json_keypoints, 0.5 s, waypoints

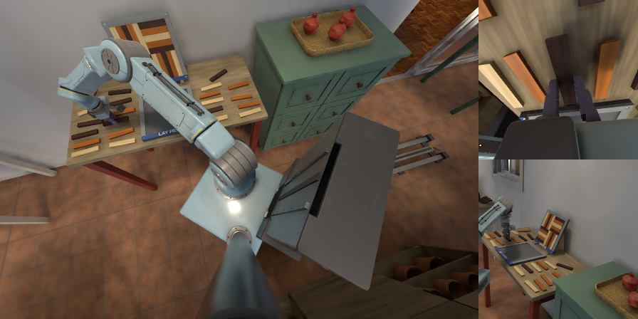R 711 26 40, 1 -1 -100, 72 -70 1, 22. Camera -34 135 686, 18 -32 -93, -88 -48 0
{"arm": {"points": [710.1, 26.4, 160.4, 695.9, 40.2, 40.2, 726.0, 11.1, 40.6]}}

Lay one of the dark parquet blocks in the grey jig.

{"arm": {"points": [635.1, 0.1, 200.0, 627.9, 7.3, 80.0, 642.1, -6.7, 80.0]}}
